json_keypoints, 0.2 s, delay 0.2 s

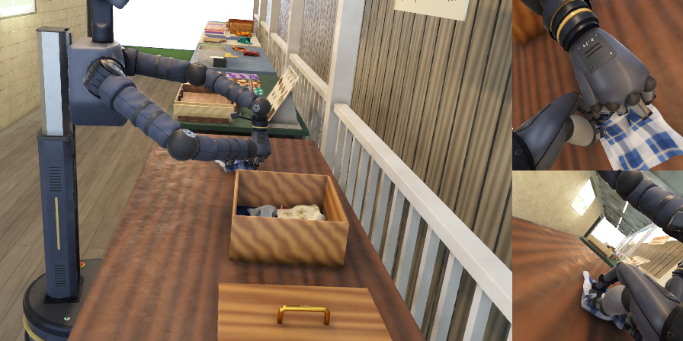R 509 -31 33, -2 50 -86, -9 86 50, 0, tips 12 37 125, 24 51 125, 8 52 126, -10 43 56, -22 42 51. L 597 -21 33, -8 49 -87, -9 86 50, 0, tips 14 -36 125, 25 -50 125, 6 -51 124, -11 -43 56, -22 -42 51. Base. Camera 192 -1923 686, 21 92 -33, 98 -19 8
{"right": {"points": [511.6, -91.3, 136.8, 509.7, -39.5, 28.1, 507.9, -22.4, 38.1], "thumb": [12.2, 36.6, 125.2], "index": [24.1, 50.8, 125.1], "middle": [7.6, 52.2, 126.1], "ring": [-10.4, 43.2, 55.5], "little": [-22.1, 42.1, 50.7]}, "left": {"points": [606.0, -80.3, 137.0, 596.0, -12.4, 38.1, 597.8, -29.6, 28.1], "thumb": [14.4, -36.4, 124.6], "index": [25.1, -50.3, 125.4], "middle": [6.4, -50.7, 124.3], "ring": [-10.5, -43.2, 55.8], "little": [-22.1, -42.0, 51.1]}, "base": [0.0, 0.0, 0.000]}

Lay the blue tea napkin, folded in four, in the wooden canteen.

{"right": {"points": [512.4, -96.2, 131.7, 510.4, -44.6, 22.9, 508.6, -27.4, 32.9], "thumb": [17.1, 58.0, 117.7], "index": [21.3, 43.1, 122.0], "middle": [5.6, 41.5, 120.5], "ring": [-10.7, 43.6, 55.3], "little": [-21.6, 42.1, 50.7]}, "left": {"points": [606.7, -85.0, 132.7, 597.0, -17.1, 33.7, 598.7, -34.3, 23.7], "thumb": [16.5, -56.3, 117.2], "index": [21.6, -41.5, 121.7], "middle": [5.6, -43.8, 120.6], "ring": [-10.8, -43.5, 55.5], "little": [-21.4, -41.1, 51.4]}}
